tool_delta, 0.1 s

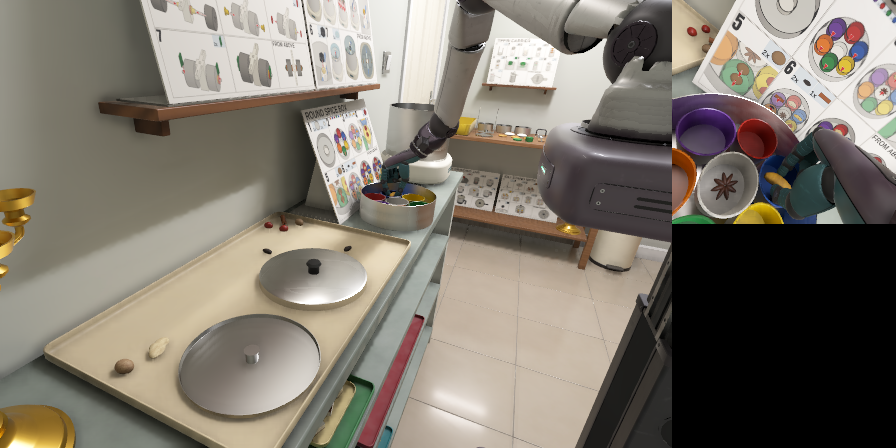R 180 352 1052, 0 100 0, -91 0 42, 3, tips 15 33 124, 16 59 125, 6 44 65, -10 42 58, -21 41 52. Base. Camera 400, 2 40 92, 100 -4 0

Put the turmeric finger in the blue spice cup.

R500500500500500500503t500499500i500503500m500500500r500500500l500500500 B500500500
